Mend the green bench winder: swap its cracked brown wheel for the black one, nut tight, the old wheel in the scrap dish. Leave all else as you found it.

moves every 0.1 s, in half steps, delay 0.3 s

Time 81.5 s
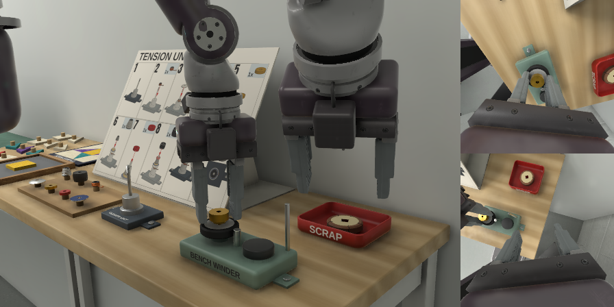C513 R525536364515588544594500467066e496418336 L493555395500600500595500530034e448444397

L497498500503394500500
L497498500500394500500
L497500500500394500500
L497498502502394499500
L498498501502394499500
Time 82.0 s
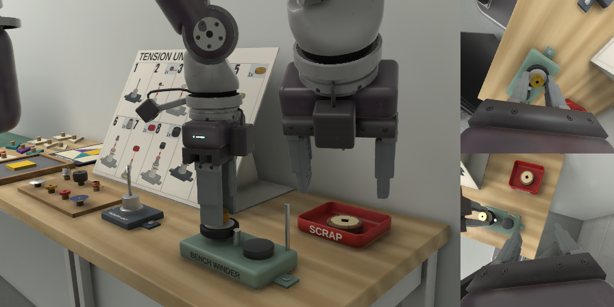C513 R524536364515588544594500467066e496418336 L493555395500600501528499596034e448444396

L497498500502394499500
L497498500502394499500
L497498500502394499500
L497498500502394499500
L497498500502396499500
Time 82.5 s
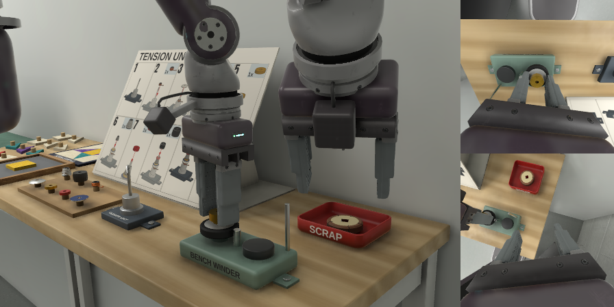C513 R524536364515588544594500467066e496418336 L493555395500600501436499577034e448445397

L497498500502396499500
L497498500502394499500
L498498501500394497500
L498498501500394497500
L497498500500402500500
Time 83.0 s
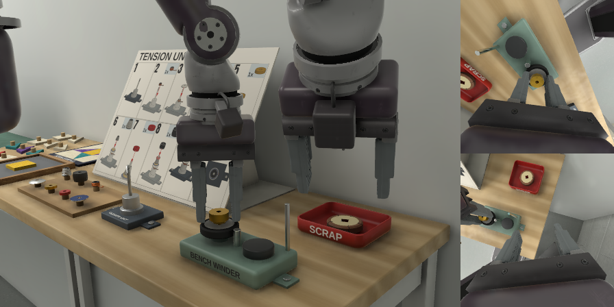C513 R525536364515588544594500467066e496418336 L493555395500600501401500490034e448445396

L497498500500438500500
hold
hold
L497498500500500500466
hold
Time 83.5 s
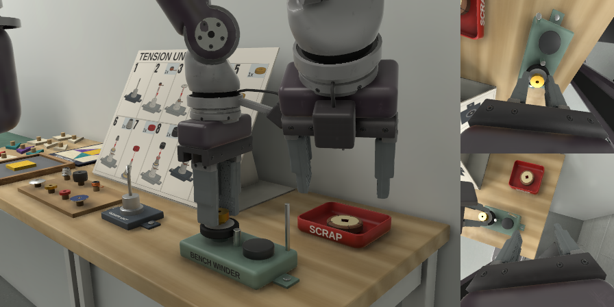C513 R524536364515588544594500467066e496418336 L493555395500600500440500420034e448445397

hold
hold
L497498500500508500500
L497498500500544500500
L497498500500582500500
L497498500498602501500
